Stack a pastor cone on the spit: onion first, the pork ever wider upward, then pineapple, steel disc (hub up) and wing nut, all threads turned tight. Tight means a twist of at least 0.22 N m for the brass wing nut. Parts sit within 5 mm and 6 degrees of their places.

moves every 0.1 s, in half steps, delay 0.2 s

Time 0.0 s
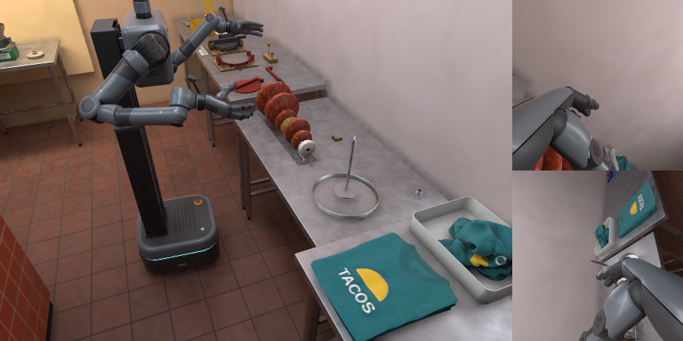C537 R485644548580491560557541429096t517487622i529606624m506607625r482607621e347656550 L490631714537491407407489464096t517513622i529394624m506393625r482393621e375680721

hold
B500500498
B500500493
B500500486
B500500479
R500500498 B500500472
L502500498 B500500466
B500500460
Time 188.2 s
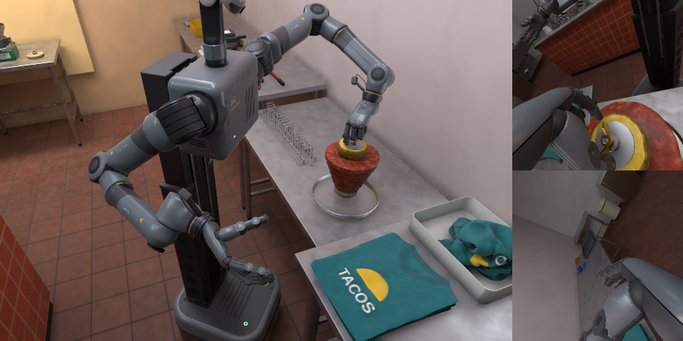C537 R502644374600491502506542409096t517487622i529606623m506607625r482607621e391655455 L582669516510599512565484574037t516491624i527419625m506456575r487460566e551591594

L507498467
L501498468t499497500
L496500478e509492485
L497500490
Lt500496500
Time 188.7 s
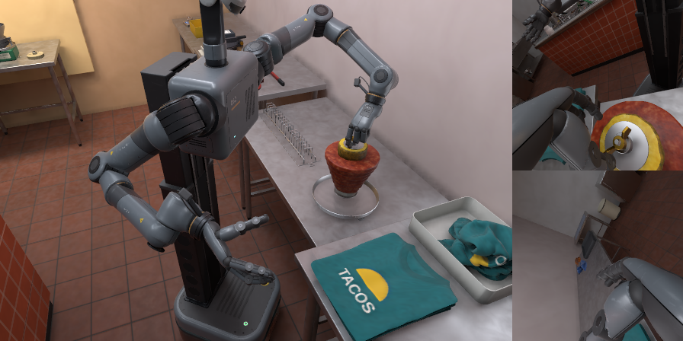C537 R502644374600491502506542409096t517487622i529606623m506607625r482607621e391655455 L584669510510599512565484574036t517490624i527419625m506456575r487460566e555591590

hold
Lt500495499
L491500491
L480500482
L472498481
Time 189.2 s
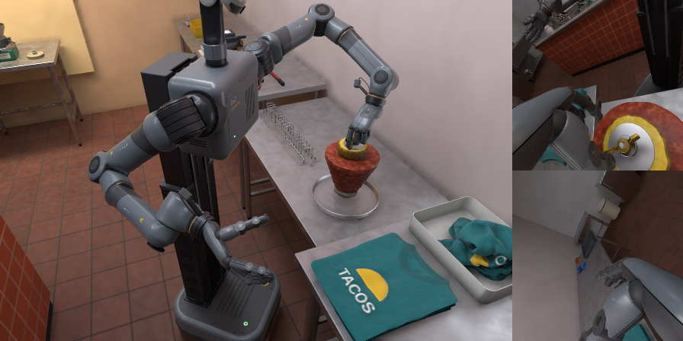C537 R502644374600491502506541409096t517487622i529606623m506607625r482607621e391655455 L583669509510599512565484574035t516489624i527419625m506456575r487460566e555590589

L469498487
L477500494t501495500
L486500497t503492501
L490498499t505489501
Lt506488501
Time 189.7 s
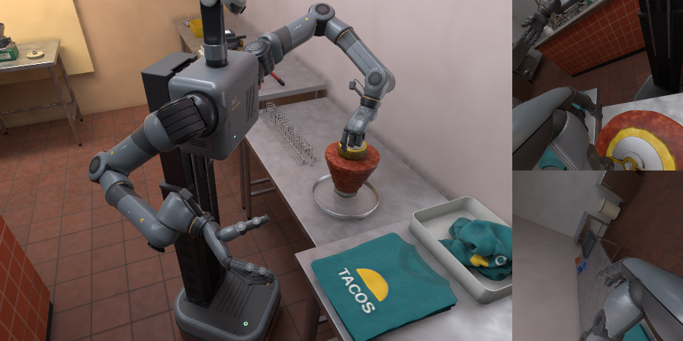C537 R503644374600491502506542409096t517487622i529606623m506607625r482607621e391655455 L579669506511599512565484574039t513494623i527419625m506456575r487460566e555590589

Lt507487500
L484500502t508486500
L474500505t508485500
L472500505t509484500
Lt511482500
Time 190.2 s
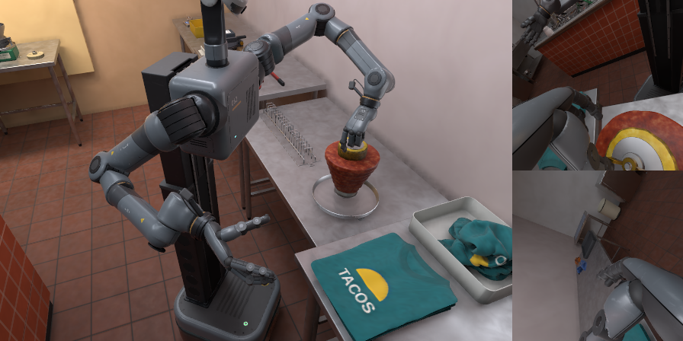C537 R503644374600491502506542409096t517487622i529606623m506607625r482607621e391655455 L578669506511599512565484574040t512494623i527419625m506456575r487460566e555590589

L478498502t513481500
Lt514481500
Lt515480500
Lt516479500
Lt517479500
Lt518478500
hold
Lt518478499
Lt518477499
Lt519477499
hold
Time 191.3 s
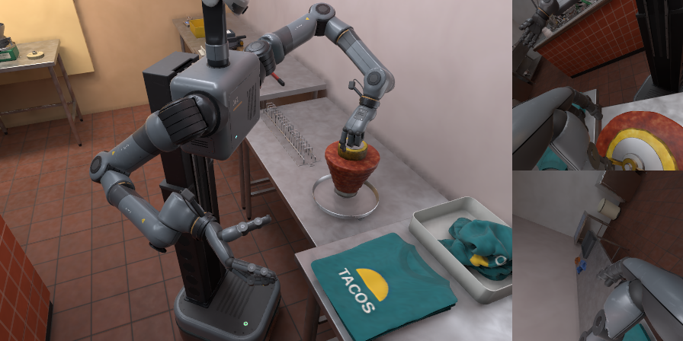C537 R503644373600492502505542409096t517487622i529606623m506607625r482607621e391655455 L578669506511599511566484573040t513495624i527419625m506456575r487460566e554590590

hold
Lt518476499
Lt518476498
hold
Lt518476498
hold
Lt518476498
hold
Lt518475498
hold
hold
hold
hold
hold
Lt518474498
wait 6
Lt518474497
hold
hold
hold
Lt518474497
hold
hold
hold
hold
Lt518473497
hold
hold
L476500502
L486500499
L492498497
L494496499
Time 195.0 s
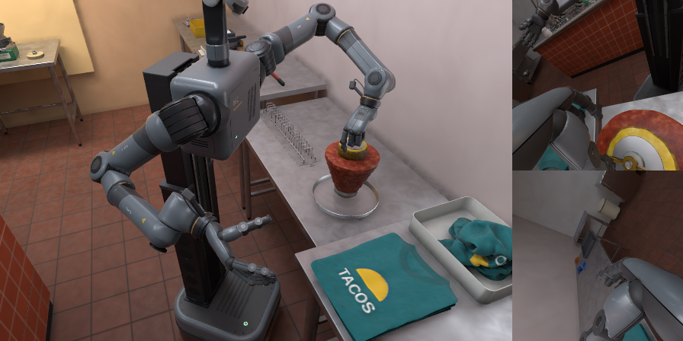C537 R504644374600492502505542409096t517487622i529606623m506607625r482607621e391655455 L579669506511599511566484573038t515492624i527419625m506456575r487460566e555590589

L492484501t512476496
L488464499t510479496
L482446502t508481497
L477442508t506485497
L478454524t492509501
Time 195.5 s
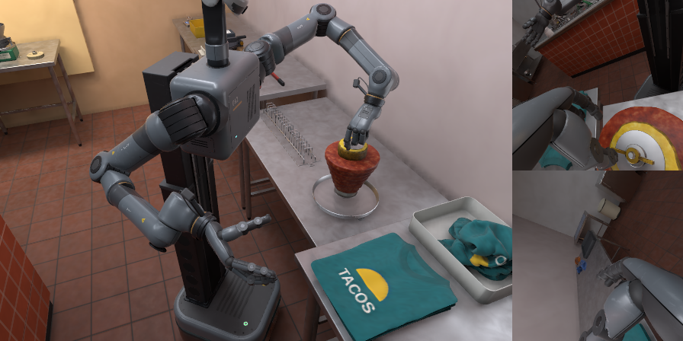C537 R503644374600492502506542409096t517487622i529606623m506607625r482607621e391655455 L581666506510599511566485574029t524483624i527419625m506456575r487460566e555590589

L474470545t489518502
L466480564t488518502
L455484573
L445484578
L443486578t499502500
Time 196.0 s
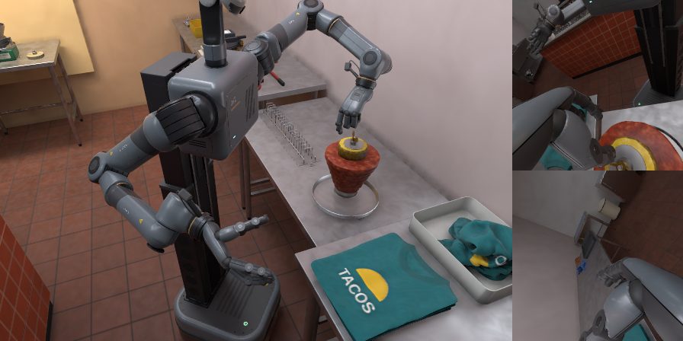C537 R502644373600491502506542409096t517487622i529606623m506607625r482607621e391655455 L573655515511599512565484574029t520484623i527419625m506456575r487460566e545587598

L449488573
L456488567
L466490558
L474494543
L482496526e469514511
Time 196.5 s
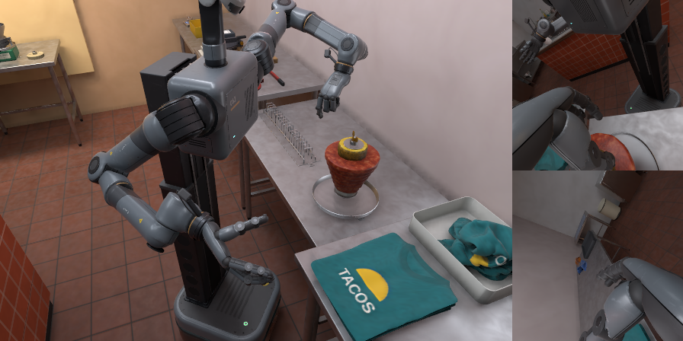C537 R502644374600491502506542409096t517487622i529606623m506607625r482607621e391655455 L559651535511599511565484574034t517488624i527419625m506456575r487460566e522591613

hold
hold
hold
hold
hold
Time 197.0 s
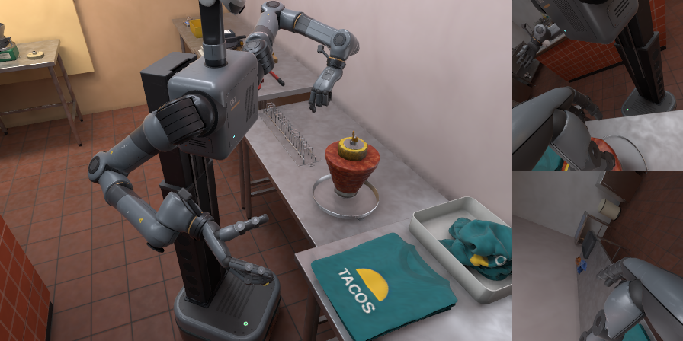C537 R502644374600491502506542409096t517487622i529606623m506607625r482607621e391655455 L555650541510599512565484574034t517488624i527419625m506456575r487460566e514593616

hold
hold
hold
hold
hold
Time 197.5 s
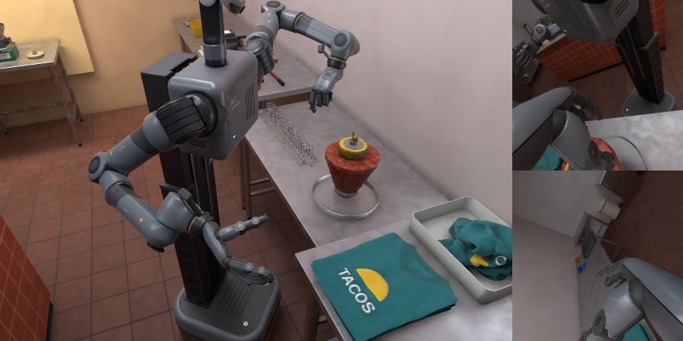C537 R502644374600491502506542409096t517487622i529606623m506607625r482607621e391655455 L556650541510599512565484574034t517488624i527419625m506456575r487460566e514593616

hold
hold
hold
hold
hold
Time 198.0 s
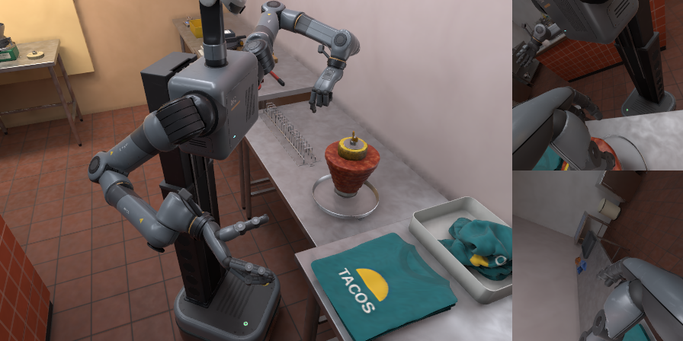C537 R502644374600491502506542409096t517487622i529606623m506607625r482607621e391655455 L556650541510599512565484574034t517488624i527419625m506456575r487460566e514593616

done
